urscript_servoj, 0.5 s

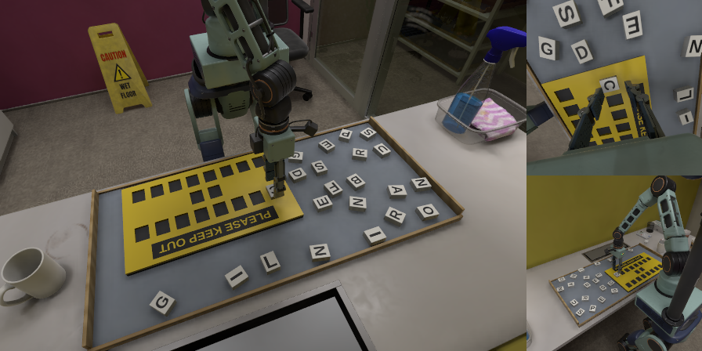R joints 30 41 33 119 -43 32 -57, 449 -21 832, 0 0 -100, 100 1 0, 49. Torso joints 369. Base. Camera 904 -190 1400, -64 20 -74, 33 94 -4
servoj([0.5297, 0.7227, 0.5749, 2.0733, -0.7506, 0.5587, -0.9884])
rq_move(165)
set_torso([0.369])
set_base([0.000, 0.000, 0.0000])

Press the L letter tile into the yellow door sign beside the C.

servoj([0.5690, 0.8872, 0.6206, 1.6880, -0.6870, 0.7952, -1.2269])
set_base([0.000, 0.000, -0.0001])
